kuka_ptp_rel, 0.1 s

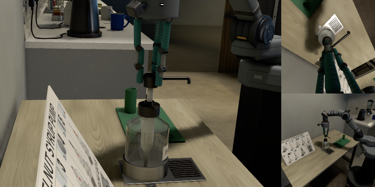R joints 20 -4 33 67 -29 96 94, 614 -166 244, 0 0 -100, -66 75 0, 36. Torso joints 705. Base. Camera 1375 236 467, -83 -47 -29, -50 86 5

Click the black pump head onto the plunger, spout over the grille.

PTP_REL {A1 -0.01, A2 0.01, A3 0.25, A4 -0.43, A5 -0.19, A6 0.39, A7 -0.15}
GRIP(52.1)
